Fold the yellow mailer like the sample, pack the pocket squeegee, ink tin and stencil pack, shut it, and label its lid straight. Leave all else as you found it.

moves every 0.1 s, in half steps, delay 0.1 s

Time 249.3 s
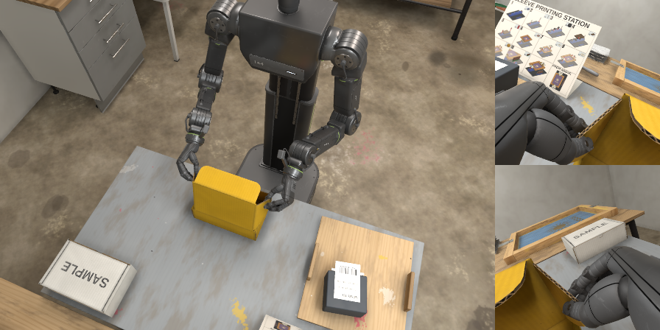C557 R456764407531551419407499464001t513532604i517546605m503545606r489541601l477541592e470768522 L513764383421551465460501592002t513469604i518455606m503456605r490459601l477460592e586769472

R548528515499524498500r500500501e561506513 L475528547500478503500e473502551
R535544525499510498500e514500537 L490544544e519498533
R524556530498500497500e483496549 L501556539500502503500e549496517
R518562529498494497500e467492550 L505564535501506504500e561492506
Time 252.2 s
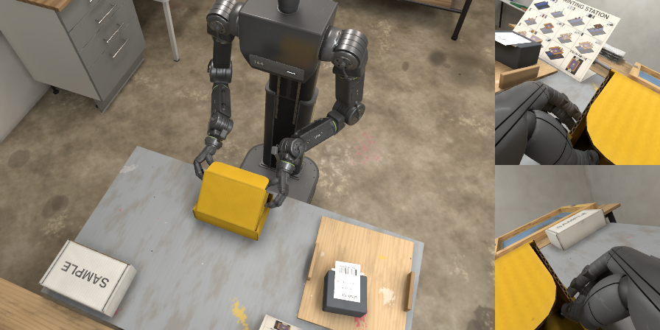C557 R464779415525547415404500472003t514530604i518548606m503544605r489540601l477541592e473767534 L513779394421547460454500589033t512483605i517436606m504438605r490439603l477437591e595767480

L510490515i500505499
L522488528
L535488536
R501500502500498500500 L559490534
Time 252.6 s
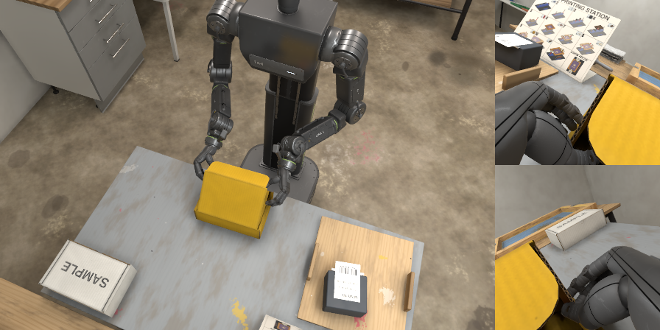C557 R464779415525547415404500471002t513531604i518547606m503544605r489540601l477541592e473767533 L515778397421547460454500589032t512483605i517440605m504438605r490439603l477437591e598766484

L573492524i501501500e572472525
Rt502506498i499494498m500501500r500501501 L561494513i500499500
Rt501503499i499496499m500502501 Li500498500
Rt501504499
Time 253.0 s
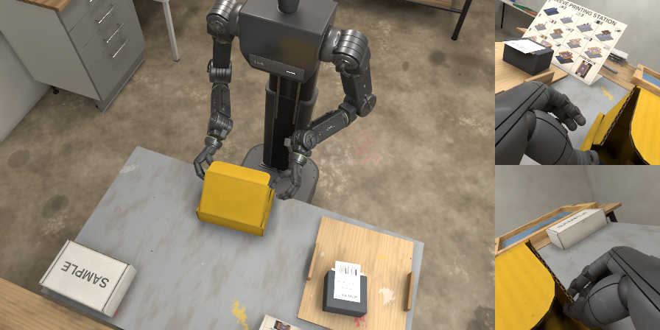C557 R464779415526547416404500471000t513533604i518546605m503541604r489540602l477541592e473767534 L526776401421547460455500589031t512483605i518441605m504438605r490439603l477437591e608762487

Rt500505499i500495498 L501500502
Rt500506498i500494498r500499500
Rt500507498
Rm500499500
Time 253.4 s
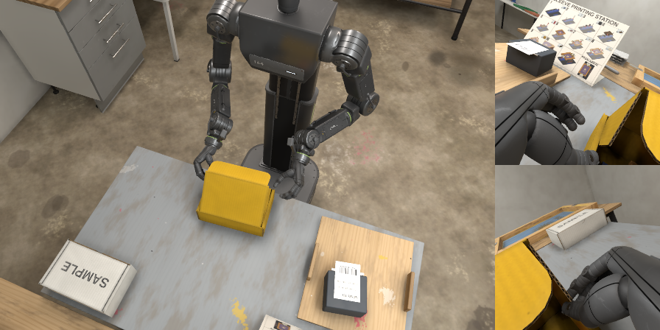C557 R464779415526547416404500471000t514532604i518546605m503542604r489540602l477541592e473767534 L526776401421547460454500589032t512483605i518439605m504438605r490439603l477437591e608762487

Rt500505499i499496499m500501500
L503502500
hold
hold
hold
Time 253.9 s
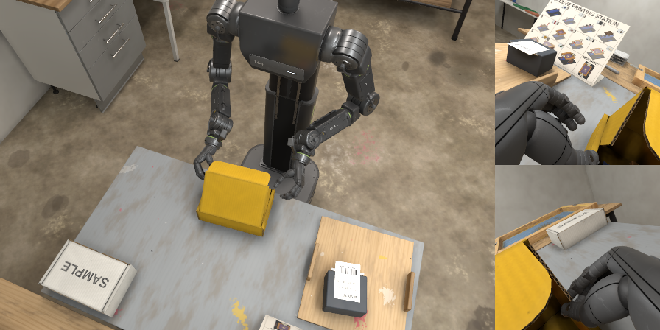C557 R464779415526547416404500471001t513531605i517546606m503543604r489540602l477541592e473767534 L527777401421547460454500589032t512483605i518439605m504438605r490439603l477437591e608762487

hold
L504480488502514496500t500494500i500504500m500505500r500506500l500505500
L504460475505528489500
L507446465507538485500t500494500m500505500r500506500l500505500
R502500499 L509442464508542484500t500495500i500504500m499505500r500506500l500505500
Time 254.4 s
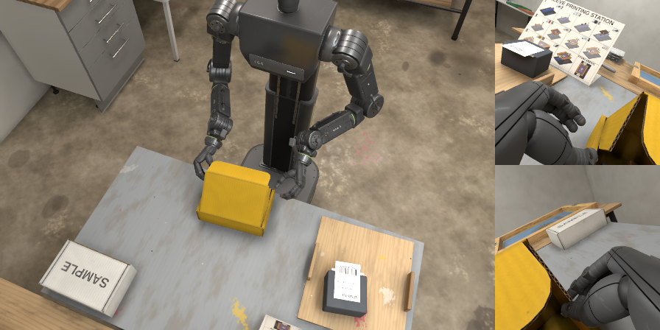C557 R464779415526547416404500471001t513531605i517546606m503543604r489540602l477541592e473767534 L527773399419550468463500593023t512478605i518443605m504442605r490444603l477441592e616759475

L509440464508544484500t500495500i500504500m499505500r499506500l500505500
Rt500507498i500496498m500499500 L506440467508544484500t500495500i500504500m500505500r500506500l500505500
Rt499508497i500495498r500499500 L501442467508542484500t500494500i500504500m500505500r500506499l500505500
Rt499507498 L494446470508542484500t500494500i500504500m500505500r500506499l500504500
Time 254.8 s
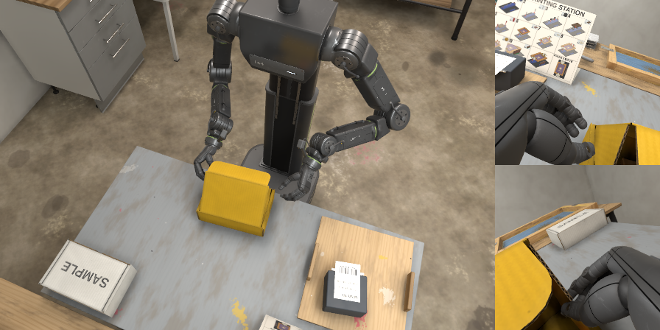C557 R464779415526547416404500471001t513531605i517546606m503543604r489540602l477541592e473767534 L528765394419557488484498599014t512473605i518446605m503448605r489450603l477446592e626748456

Rt500505498i500496498 L483452473507542485500t500494500i500504501m500505500r500506500l500504500
L471458476506542484500t500494500i500504501m500505500l500504500
L453464482504542485500t500495500i500505500m500505500l500504500
L436470486504542485500i500507500m500505500l500505500
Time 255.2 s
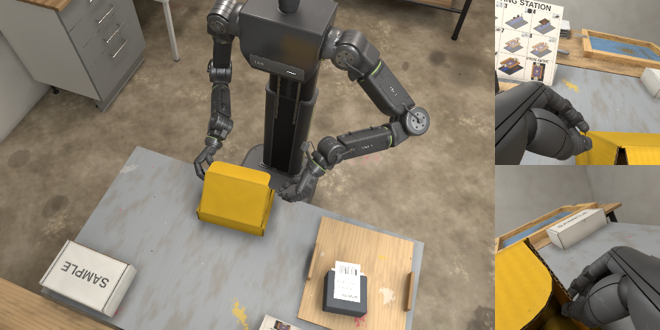C557 R464779415526547416404500471000t513531605i518546605m503542604r489539602l477541592e473767533 L525756389426566513512494599000t512466605i518451606m503454605r490457602l477452592e629732435

L423476491503544483500t501492497i500506498m500502499
L413482495503544483500t502480491i499512495m501505497
L408484499500544483500t502479490i499511495m501505497
L407488504500542483500t502484493i499510496m500504498
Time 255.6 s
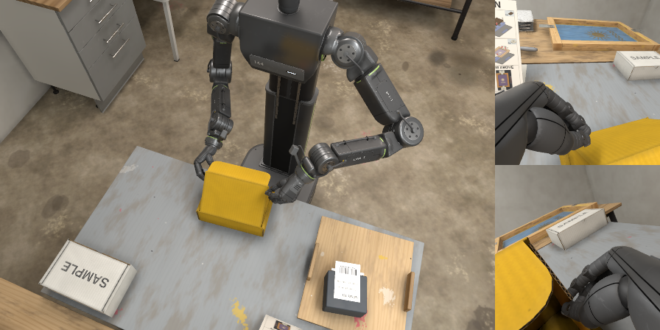C557 R464779415526547416404500471000t513531604i518546605m503542604r489539602l477541592e473767534 L512753387438572532535489593000t512461604i518456605m504457605r490458602l477456592e615733422

L411500516497542485500t502494498i500505498m500502499
L415514529495538486500t501499499i500503499m500501500
L421526537495534489500i500503499
L431532541493530490500i500503499e430508481
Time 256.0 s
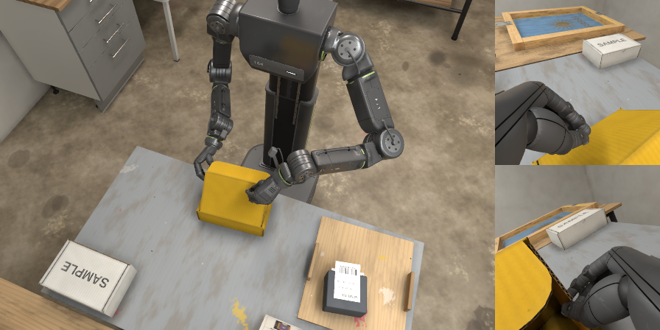C557 R464779415526547416404500471000t514531604i518546605m503542604r489539602l477541592e473767534 L498754390454577544555486582000t512462604i518455606m503457605r490458602l477456592e599734415

L452532539495522493500
L477526533
L493518522
hold
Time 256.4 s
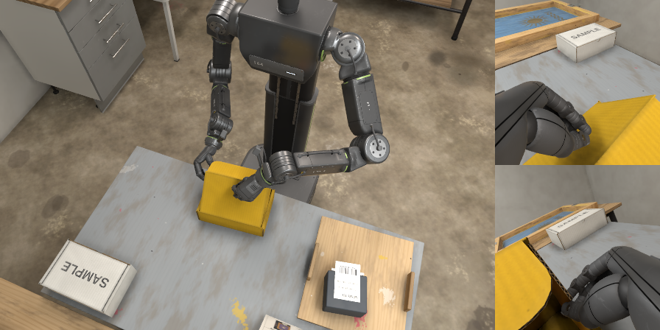C557 R464779415526547416404500471000t514531605i518546605m503542604r489539602l477541592e473768534 L490759396463580547564486575000t512462604i519455606m504457605r490458602l477456592e593735414

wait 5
Rt500503499i500498499
Rt500499500i500499500
Ri500501500m500501500r500501500l500501500
Rt500498500i500502500m500502500r500502500l500502500
Rt500498500i500503500m500503500r500503500l500503500
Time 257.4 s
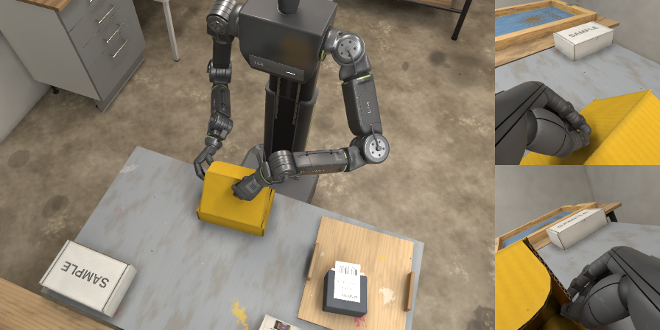C557 R464779415526547416404500471003t514530605i518547605m503543604r489539602l477542592e473768534 L490760397462580547564486575000t512462604i519455606m504457605r490458602l477456592e594736415

Rt500497500i500503500m500504500r500504500l500504500
Rt500492500i500508500m500512501r500513501l500510500
Rt499489500i500512500m500515501r499521501l500517500
Rt499491500m500513501r500517500
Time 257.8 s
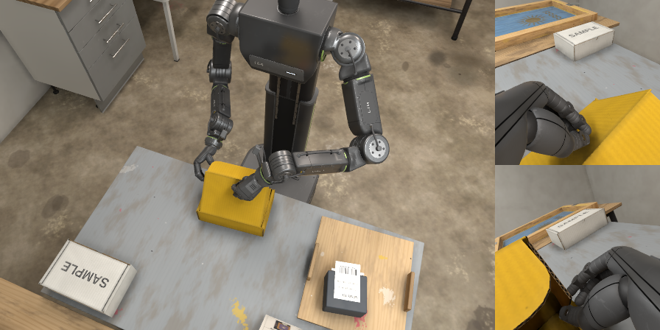C557 R464779415526547416404500471020t513522605i518555605m503554605r489552603l477552592e473768534 L490760397462580547564486575000t513462604i519455606m504457605r490458602l477456592e594736415

Rm500507500r500509499
Rl500505500
hold
hold
hold
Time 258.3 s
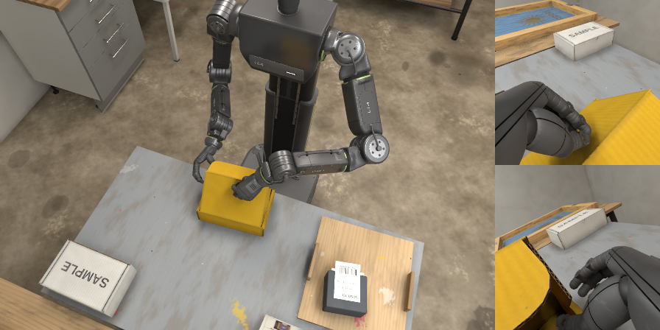C557 R464779415526547416404500471031t513517605i518561605m503561605r489561602l477563592e473768534 L490760397462580547564486575000t513462603i519455606m504457605r490458602l477456592e594736415

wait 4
R500496507
R500490517
R497488534 Lt500497499
R490488556
R480486568500496503500
